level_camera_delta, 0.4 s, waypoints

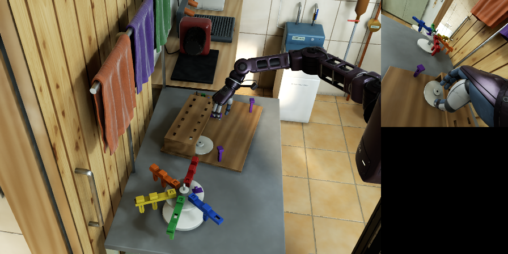R 142 937 1182, -2 100 -6, -77 -5 -64, 31, tips 13 18 104, 20 61 105, 5 61 106, -9 34 56, -18 33 50. Base. Camera 1093, 1 65 76, 100 -2 0

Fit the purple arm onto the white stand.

R501502534497562493501t500500501i500499500m500499500r500500500l501500500 B500500500
